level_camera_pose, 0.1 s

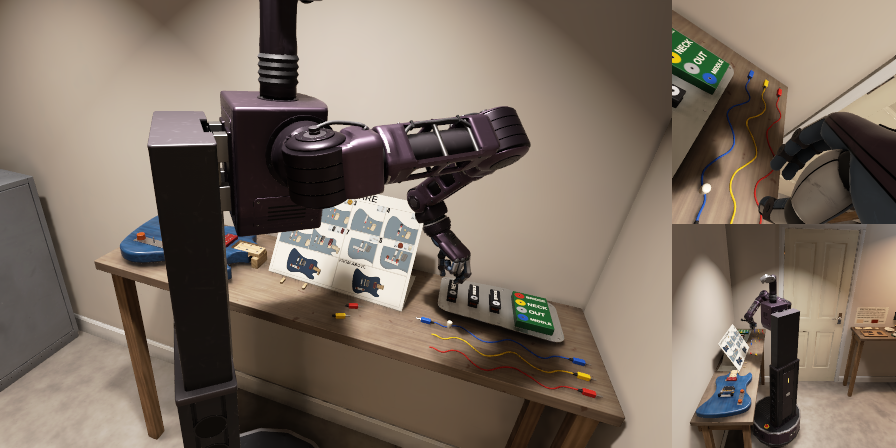R 310 489 759, 0 100 0, 79 0 -61, 23, tips 12 21 104, 20 57 105, 5 58 105, -8 34 55, -18 33 50. Base. Camera 657, 3 44 90, 100 -7 0
R577622440500600500579500439023t500500500i500500500m500500500r500500500l500500500 B500500500

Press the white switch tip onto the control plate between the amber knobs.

R584626442500600500569500428023t500501500l500500499
